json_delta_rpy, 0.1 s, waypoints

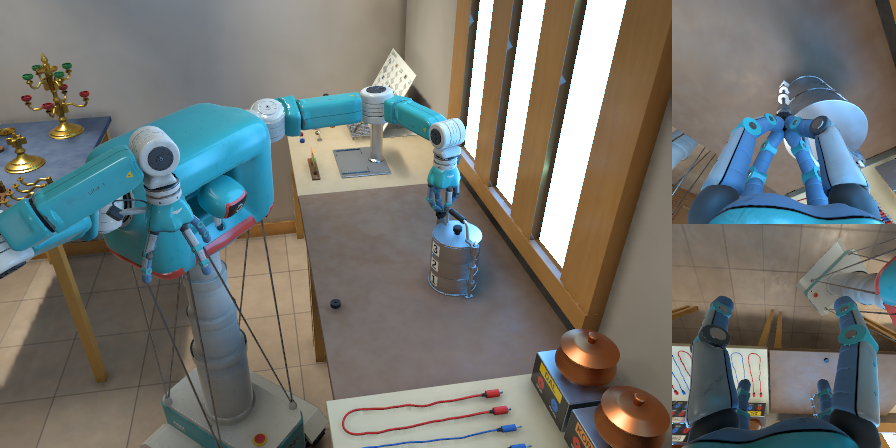R 313 -301 1161, 0 0 -100, 0 100 0, 126, tips 0 -73 123, 72 0 123, 0 72 123, -72 0 123. L 530 396 978, 1 0 -100, 66 75 1, 6, tips 0 10 123, 9 0 123, 0 -9 123, -9 0 123. Base. Camera 1040 -822 1761, -49 69 -54, 83 56 -3

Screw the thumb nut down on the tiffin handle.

{"right": {"position": {"x": 1.4, "y": 0.7, "z": -0.5}, "rotation": {"roll": -0.2, "pitch": 0.1, "yaw": 0.1}}, "left": {"position": {"x": -0.3, "y": -0.4, "z": -5.5}, "rotation": {"roll": 0.0, "pitch": 0.5, "yaw": -42.8}, "grip": 0.06, "thumb": {"thumb_x": 0.0, "thumb_y": 0.2, "thumb_z": 0.2}, "index": {"index_x": 1.3, "index_y": 0.0, "index_z": 0.4}, "middle": {"middle_x": 0.0, "middle_y": -2.4, "middle_z": 1.1}, "ring": {"ring_x": -1.0, "ring_y": 0.0, "ring_z": 1.2}}, "base": {"forward": 0.2, "left": 0.0, "turn_left": 0.0}}
